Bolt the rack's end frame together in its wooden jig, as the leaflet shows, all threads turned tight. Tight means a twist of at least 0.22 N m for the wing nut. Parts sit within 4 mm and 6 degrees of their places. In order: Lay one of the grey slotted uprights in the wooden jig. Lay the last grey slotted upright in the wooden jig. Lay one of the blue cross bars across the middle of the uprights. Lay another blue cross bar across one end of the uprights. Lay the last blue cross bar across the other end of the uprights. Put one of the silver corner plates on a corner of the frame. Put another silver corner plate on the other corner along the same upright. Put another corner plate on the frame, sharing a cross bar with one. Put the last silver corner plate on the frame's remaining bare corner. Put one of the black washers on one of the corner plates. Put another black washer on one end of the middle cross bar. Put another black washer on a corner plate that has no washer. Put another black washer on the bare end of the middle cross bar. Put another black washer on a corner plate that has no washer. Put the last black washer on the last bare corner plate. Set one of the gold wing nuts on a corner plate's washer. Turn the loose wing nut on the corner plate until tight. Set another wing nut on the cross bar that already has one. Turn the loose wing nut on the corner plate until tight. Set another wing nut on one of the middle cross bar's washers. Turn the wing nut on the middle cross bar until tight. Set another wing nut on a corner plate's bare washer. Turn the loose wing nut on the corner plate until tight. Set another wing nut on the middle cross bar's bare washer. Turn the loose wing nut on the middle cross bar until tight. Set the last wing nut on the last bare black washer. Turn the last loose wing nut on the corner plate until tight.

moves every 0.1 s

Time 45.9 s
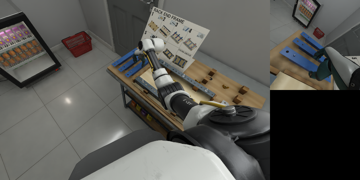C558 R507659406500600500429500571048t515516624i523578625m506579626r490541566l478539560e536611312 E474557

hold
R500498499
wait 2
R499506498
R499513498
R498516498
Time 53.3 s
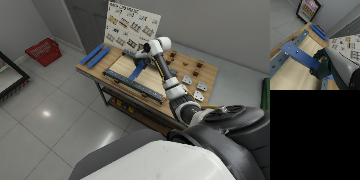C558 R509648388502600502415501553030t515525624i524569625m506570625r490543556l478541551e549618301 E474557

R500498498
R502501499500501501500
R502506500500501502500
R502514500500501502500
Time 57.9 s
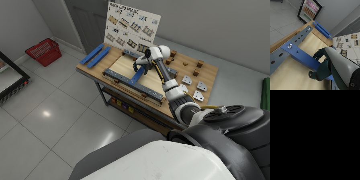C558 R509661388498600500414498551049t515515624i523579626m506578625r490541565l478539558e548619301 E474557

Rr500500502l500500502
R500495499
R500487499
R499477499
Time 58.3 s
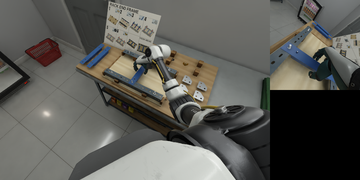C558 R509658388498600500414498551048t515515624i523579626m506578625r490541566l478539560e549618301 E474557

R499469498
R499471498
R499481499
R499492499
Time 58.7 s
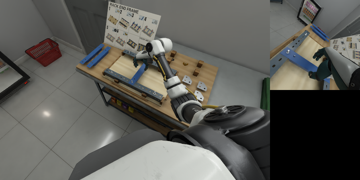C558 R509649388498600500414498551048t515515624i523579626m506578625r490541566l478539560e550617302 E474557

hold
hold
B501500502
B507499509
B516498520
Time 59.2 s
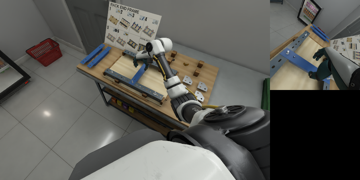C557 R509649389498600500414498551048t515515624i523579626m506578625r490541566l478539560e550617304 E474557

B526496532
B534496542
B540495550
B544495555
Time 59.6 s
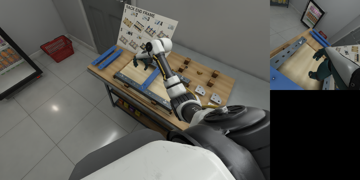C558 R509649389498600500414498551048t515515624i523579626m506578625r490541566l478539560e549617303 E474557

B545495557
B544496556
B542496553
B536496545
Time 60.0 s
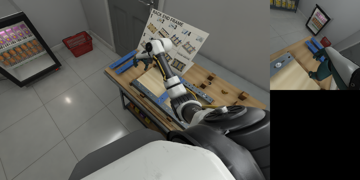C558 R509650388498600500414498551048t515515624i523579626m506578625r490541566l478539560e550617302 E474557

B529497536
B520498526
B510499513
hold
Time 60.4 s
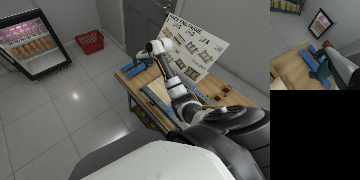C558 R509650387498600500414498550048t515515624i523579626m506578625r490541566l478539560e552617300 E474557

hold
hold
hold
R498500502
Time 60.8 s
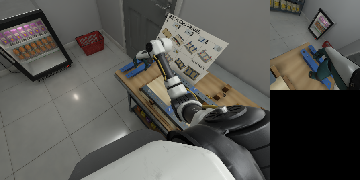C558 R509649389498600500414498551048t515515624i523579626m506578625r490541566l478539560e550617303 E474557

hold
hold
hold
R495510510500505500500
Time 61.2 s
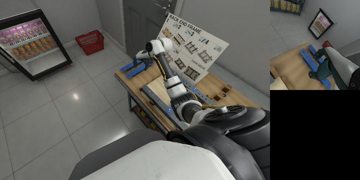C558 R509649388498600500414498551048t515515624i523579626m506578625r490541566l478539560e550617302 E474557

R490521524500511499500
R484522539500517499500
R482514549500520498500
R481507550501520498500
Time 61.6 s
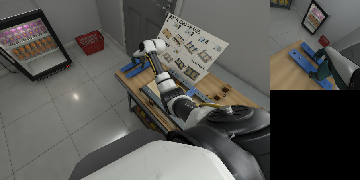C558 R504657402499600499425499566048t515515624i523579626m506578625r490541566l478539560e537613310 E474557

R484502541501517498500
R489498528501513499500
R495496514
hold
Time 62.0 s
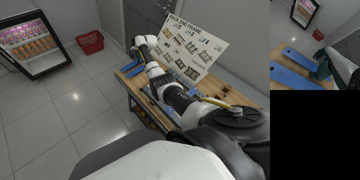C558 R500658414500600499438501578048t515515624i523579626m506578625r490541566l478539560e527603318 E474557

hold
hold
R498507499
R498515499
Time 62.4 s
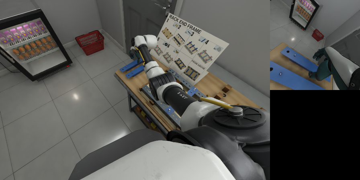C558 R500659415500600500438500579048t515515624i523579626m506578625r490541566l478539560e527603318 E474557

R498519498
R499515499
R500513498
R500510498
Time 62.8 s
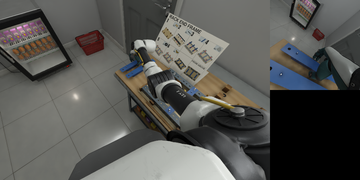C558 R500666415500600500438500579048t515515624i523579626m506578625r490541566l478539560e525601320 E474557

R500505498
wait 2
R500498498
hold
Rt500512500i500488500m500488500
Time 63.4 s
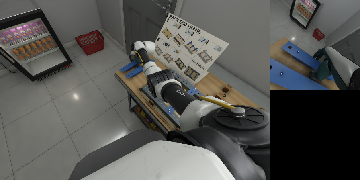C558 R500668415500600500438500579048t515515624i523578626m506578626r490541566l478539560e525600320 E474557

hold
Rt500512500i500487500m500487500
Rt501505499i500497499m500497499r500500499
Rt502519494i499492497m500492496r500500497l501501498
Rt503532488i498486495m500487493
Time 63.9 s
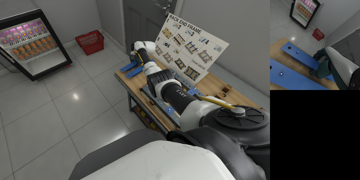C558 R500668415500600500438500579032t515523625i524569626m506569626r490541565l478539559e525600320 E474557

Rt504534487i498483495m499484493r500500497l501500497
Rt504535487i498481494m499482493r500500497l501500497
Rr500500497
Rr500500497l500500498
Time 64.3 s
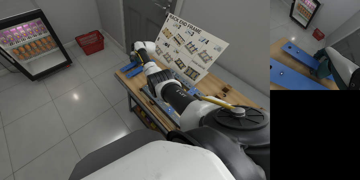C558 R500668415500600500438500579030t515524624i524569625m506569625r490541562l479540556e525600320 E474557

Rr500500497l500500498
R500496498
R500488498r500501497l500501498
R500477498
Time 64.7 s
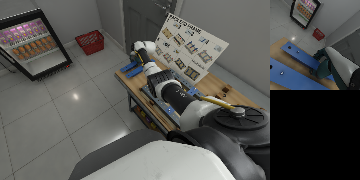C558 R500668414500600500438500579030t515524624i524569625m506569625r490541558l479540553e525601319 E474557

R499461499
R499452498r499501499l500501499
R500453499
R501465497
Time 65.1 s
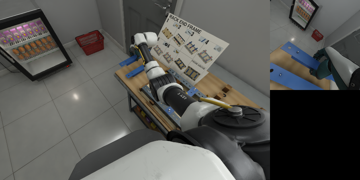C558 R500654414500600500438500579030t515524624i524569625m506569625r490542557l478541552e527604317 E474557

R505480491
R512490484
R524497471
R535497459501500499500
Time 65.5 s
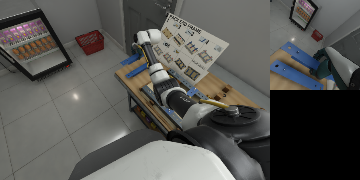C558 R505647409500600500438500579030t515524624i524569625m506569625r490542557l478541552e534609313 E474557

R541498450
R543497448
R544498448500500499500
R544499448
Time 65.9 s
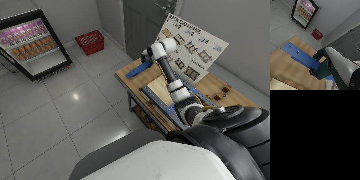C558 R521647390502600502438499579030t515524624i524569625m506569625r490542557l478541552e557619297 E474557

R543499449500500499500
R542498450
R536497456500500500500
R531498462
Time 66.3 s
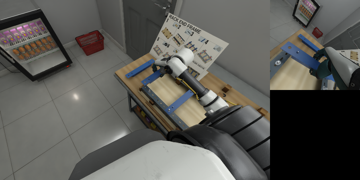C558 R537647371503600503438500579030t515524624i524569625m506569625r490542557l478541552e590608282 E474557

R521501473
R509505485
R502510495
R499516500
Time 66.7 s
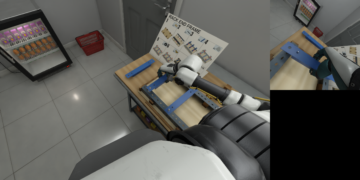C558 R543649364502600503438499579030t515524624i524569625m506569625r490542557l478541552e603594279 E474557

R499514501
R499507500
R499500500500500499500
hold
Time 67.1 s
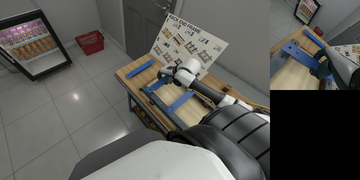C558 R543654364503600502438500579030t515524624i524569625m506569625r490542557l478541552e600600277 E474557

hold
hold
R499500500
R499501501
R499501501500501501500
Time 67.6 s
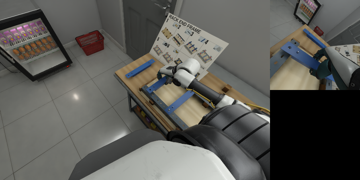C558 R543654364503600502439500579030t515524624i524569625m506569625r490542557l478541552e599601277 E474557

R498500501
R498501500501501500500
R498501500
R498501500
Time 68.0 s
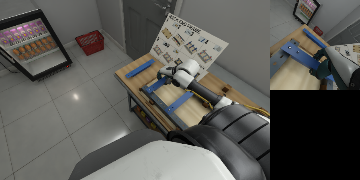C558 R543655365502600503440499580030t515524624i524569625m506569625r490542557l478541552e598603276 E474557

R498500500
R499501500
R500501500500499500500
R499501500
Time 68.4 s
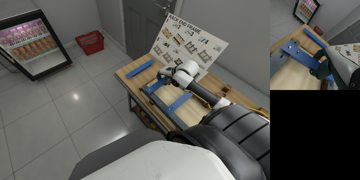C558 R543657365502600503439499579030t515524624i524569625m506569625r490542557l478541552e597604275 E474557

R499500500500499500500
R498500500
R498501500500499500500
R499502500
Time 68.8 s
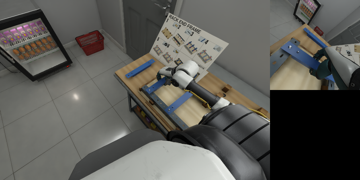C558 R543658365502600503438499579030t515524624i524569625m506569625r490542557l478541552e596605275 E474557

R500503499499500501500
R500504500498501502500
R499505500498500502500
R499498499500500499500
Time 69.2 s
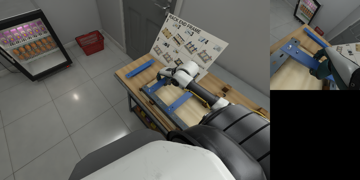C558 R543659365500600501439499579030t515524624i524569625m506569625r490542557l478541552e596605276 E474557

Ri498482495m499484495r500501499l500500499
R499498500
hold
hold
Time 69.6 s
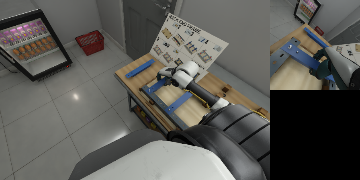C558 R543658365502600502439500579030t516524624i524569626m506569626r490543556l478542551e596605275 E474557

hold
R499497500500499501500
R499495501500498501500
R499494501
R499495500
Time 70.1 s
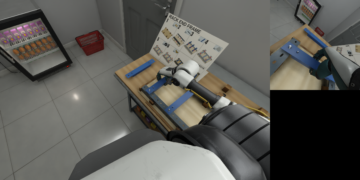C558 R543658365501600502437499578030t516524624i524569626m506569626r490543556l478541551e597603276 E474557

hold
hold
Rt502535487m500483493
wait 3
R499498499500500501500
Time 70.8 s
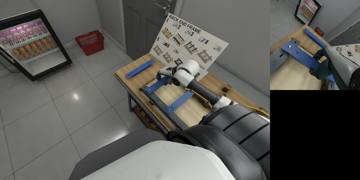C558 R543657365501600502437499578030t516524624i524569626m507569626r490543556l478541551e597603276 E474557

R498498500
hold
hold
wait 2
R500498500499499499500
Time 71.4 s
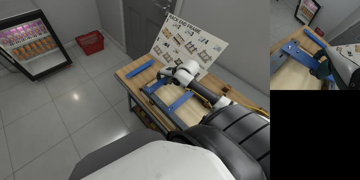C558 R543657365500600502438499578030t515524624i524569626m507569626r490543556l478541551e597603276 E474557

R500499500
R499499500499499500500
R499499500499499501500
hold
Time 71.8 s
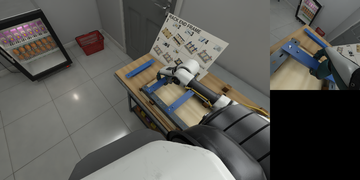C558 R543658365500600500437500577030t516524624i524569626m507569626r490543556l478541551e597603277 E474557

R500498500
R499498500
R498499500500499500500
R499499500
R500499501499499501500
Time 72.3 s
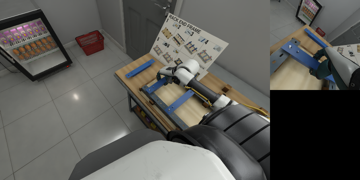C558 R543658366499600500436500577030t516524624i524569626m507569626r490543556l478541551e597603277 E474557

R500499500499500501500
R499501499
R499498499
hold
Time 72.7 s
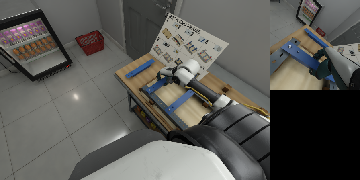C558 R543659366498600499436500577030t516524624i524569626m507569626r490543556l478541551e597603277 E474557

hold
hold
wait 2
R499499500
R499501499
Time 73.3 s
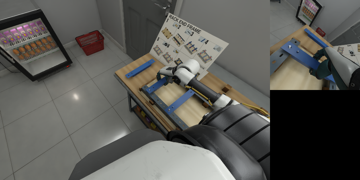C558 R543658366498600499436500577030t516524624i524569626m507569626r490543556l478541551e597603278 E474557

R500503499501500501500
R500503499
R500502499
R499501500
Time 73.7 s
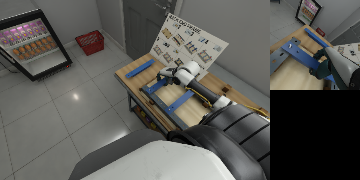C558 R543660365497600500437499577030t516524624i524569626m507569626r490543556l478541551e597604277 E474557

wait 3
R499498499500500500500t500522494i498489497m499490496
Rt500504500i500498500m500498500
Rt500498500i500502500m500502500
Rt500497500i500504500m500504500
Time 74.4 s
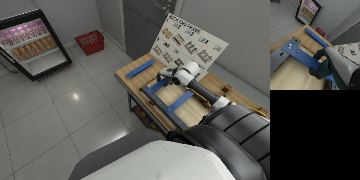C558 R543661365497600500437499577032t516523625i524570626m507570626r490543556l478541551e596604276 E474557

Rt500493499i500507499m500507499r500499501l500499501
Rt499491499i500508499m500508499r500499502
Rt499495500i500505500m499505500r500498506l501498505
Rr500499504l501499504
